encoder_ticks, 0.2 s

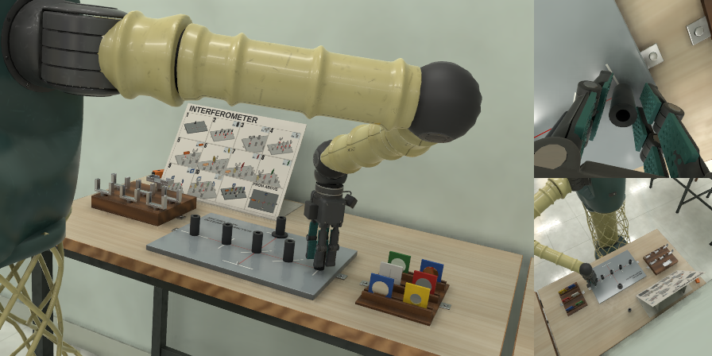R joints 87 68 66 112 79 66 -92, 621 -398 40, 0 0 -100, -66 -75 0, 34. Torso joints 823. Base. Camera -590 -910 590, 84 47 -28, 51 -86 9
3040,2819,2799,3320,2943,2798,1002,34,823,0,0,2048

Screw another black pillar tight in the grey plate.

3053,2817,2784,3319,2947,2793,724,12,823,0,0,2048
